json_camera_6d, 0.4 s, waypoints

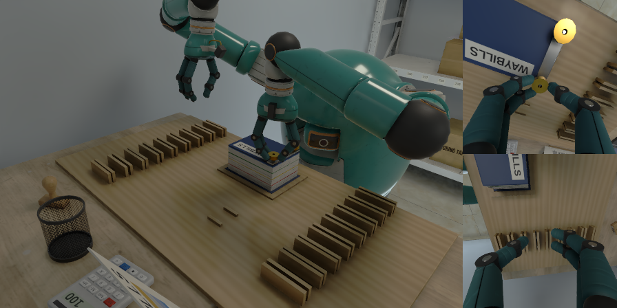R -83 -156 925, -9 91 41, -70 24 -68, 35, tips 0 -27 146, 12 26 146, -12 25 146. L 97 -1 838, -2 88 47, 90 23 -38, 18, tips 0 20 145, 12 -17 146, -12 -12 146. Base. Camera 512, 2 -88 -48
{"right": {"position": [-0.083, -0.156, 0.925], "rotation": [0.709, 0.352, -0.612, -0.699, 0.235, -0.675], "gripper": 0.035, "thumb": [0.000, -0.027, 0.146], "index": [0.012, 0.026, 0.146], "middle": [-0.012, 0.025, 0.146]}, "left": {"position": [0.097, -0.001, 0.838], "rotation": [0.443, -0.409, 0.798, 0.896, 0.225, -0.383], "gripper": 0.018, "thumb": [0.000, 0.020, 0.145], "index": [0.012, -0.017, 0.146], "middle": [-0.012, -0.012, 0.146]}, "base": [0.000, 0.000, 0.000]}

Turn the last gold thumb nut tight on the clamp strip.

{"right": {"position": [-0.083, -0.156, 0.926], "rotation": [0.709, 0.351, -0.612, -0.699, 0.235, -0.675], "gripper": 0.036, "thumb": [0.000, -0.027, 0.146], "index": [0.012, 0.026, 0.147], "middle": [-0.012, 0.026, 0.146]}, "left": {"position": [0.098, -0.002, 0.841], "rotation": [0.642, -0.350, 0.682, 0.766, 0.321, -0.557], "gripper": 0.027, "thumb": [0.000, 0.024, 0.145], "index": [0.012, -0.020, 0.146], "middle": [-0.012, -0.018, 0.146]}, "base": [0.000, 0.000, 0.000]}
